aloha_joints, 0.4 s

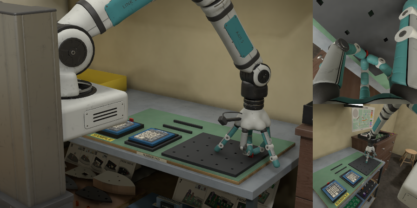R joints 18 53 92 0 35 -24, 603 -179 31, 0 0 -100, 99 11 0, 6, tips 0 -10 132, 100 -33 140, 7 9 133, -7 9 133, -99 -32 141. Torso joints 743. Base. Camera -658 -990 640, 69 66 -29, 69 -72 0
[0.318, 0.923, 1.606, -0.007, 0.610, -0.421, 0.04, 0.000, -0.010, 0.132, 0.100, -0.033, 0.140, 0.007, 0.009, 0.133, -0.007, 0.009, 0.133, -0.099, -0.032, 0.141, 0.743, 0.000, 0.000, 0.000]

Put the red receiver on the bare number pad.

[0.317, 0.901, 1.615, -0.006, 0.623, -0.420, 0.00, 0.000, -0.005, 0.129, 0.100, -0.032, 0.140, 0.003, 0.005, 0.129, -0.003, 0.005, 0.129, -0.100, -0.032, 0.140, 0.743, 0.000, 0.000, 0.000]
